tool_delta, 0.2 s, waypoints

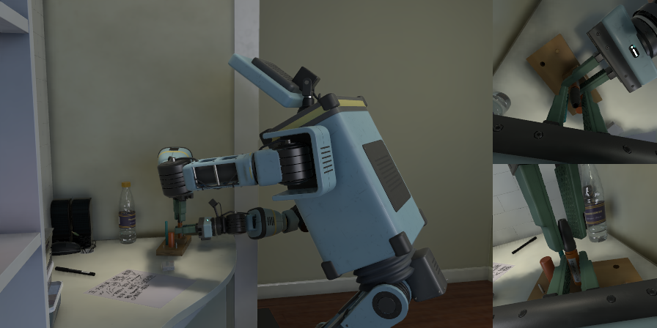R -242 438 1541, -99 9 -5, -5 0 100, 15. L -237 391 1542, 1 100 0, 65 0 -76, 23. Base. Camera 506, 0 13 99, 100 0 0

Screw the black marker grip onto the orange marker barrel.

R500500500500500500486 L500500500500500448500
